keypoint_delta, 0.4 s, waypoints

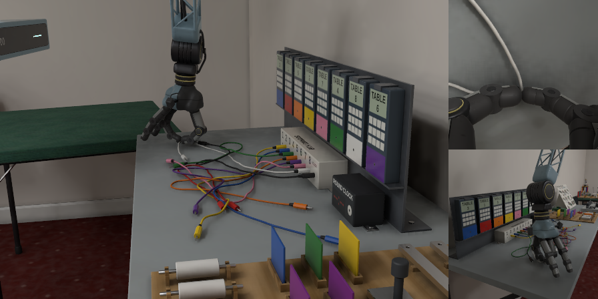R -140 398 1529, -12 99 5, -91 -13 40, 0, tips 0 -14 158, 30 107 170, 0 8 161, -30 108 170. Base. Camera 411, -1 27 96, 100 3 0

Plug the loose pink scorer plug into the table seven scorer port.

R500499500515503493485498506t500493500i500517488m500511499r500516487 B500500500
